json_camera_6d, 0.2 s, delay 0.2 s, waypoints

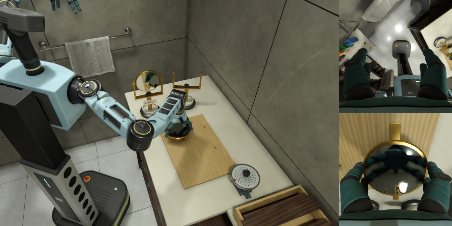R 43 86 1242, 2 71 70, -94 25 -23, 112, tips 19 -70 128, 19 70 128, -19 71 128, -19 -71 128. L -538 -545 1236, 1 71 70, 94 22 -24, 112, tips 19 66 131, 19 -66 131, -19 -66 131, -19 66 131. Base. Camera 986, -1 -71 -70
{"right": {"position": [0.043, 0.086, 1.242], "rotation": [0.342, 0.655, -0.674, -0.940, 0.251, -0.233], "gripper": 0.112, "thumb": [0.019, -0.070, 0.128], "index": [0.019, 0.070, 0.128], "middle": [-0.019, 0.071, 0.128], "ring": [-0.019, -0.071, 0.128]}, "left": {"position": [-0.538, -0.545, 1.236], "rotation": [0.328, -0.664, 0.672, 0.945, 0.223, -0.240], "gripper": 0.112, "thumb": [0.019, 0.066, 0.131], "index": [0.019, -0.066, 0.131], "middle": [-0.019, -0.066, 0.131], "ring": [-0.019, 0.066, 0.131]}, "base": [0.000, 0.000, 0.000]}

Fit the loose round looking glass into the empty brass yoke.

{"right": {"position": [0.043, 0.073, 1.229], "rotation": [0.349, 0.651, -0.674, -0.937, 0.255, -0.239], "gripper": 0.109, "thumb": [0.019, -0.051, 0.133], "index": [0.019, 0.041, 0.136], "middle": [-0.019, 0.040, 0.135], "ring": [-0.019, -0.041, 0.136]}, "left": {"position": [-0.538, -0.545, 1.236], "rotation": [0.328, -0.665, 0.671, 0.945, 0.222, -0.241], "gripper": 0.112, "thumb": [0.019, 0.066, 0.131], "index": [0.019, -0.066, 0.131], "middle": [-0.019, -0.066, 0.131], "ring": [-0.019, 0.066, 0.131]}, "base": [0.000, 0.000, 0.000]}
